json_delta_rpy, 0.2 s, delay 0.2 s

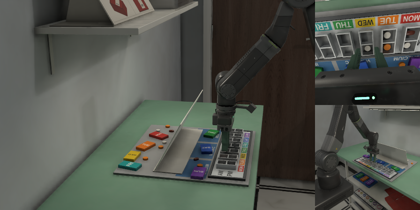R 485 -7 50, 0 0 -100, 1 100 0, 32. Base. Camera 350 1448 645, 24 -93 -29, -97 -24 -3

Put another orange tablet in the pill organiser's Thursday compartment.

{"arm": {"position": {"x": 0.1, "y": 0.0, "z": 3.9}, "rotation": {"roll": 0.0, "pitch": 0.1, "yaw": 0.0}, "grip": 0.30}}
